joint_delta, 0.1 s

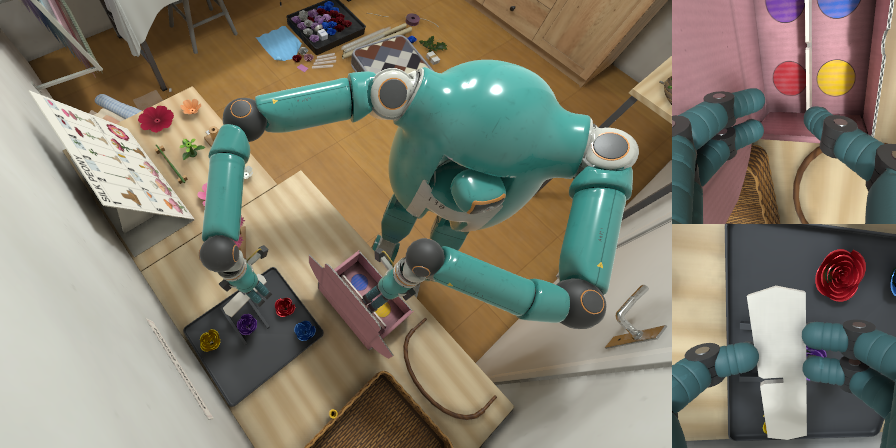R joints 61 76 -57 83 97 -81 -48, 472 -409 111, -4 15 -99, 41 91 12, 25, tips 0 -24 130, 12 19 131, -12 19 131. L joints 88 21 -69 97 72 -85 53, 403 -105 154, 16 -17 -97, -76 61 -23, 26, tips 0 22 145, 12 -21 146, -12 -21 146. Torso joints 484. Base. Camera 674 -187 1050, -43 -8 -90, -32 94 7

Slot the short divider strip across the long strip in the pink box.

R517509540497584437417485t500506497i500494498m500496498 L517538545558490522474501t500500500i500500500m500500500 B500500500
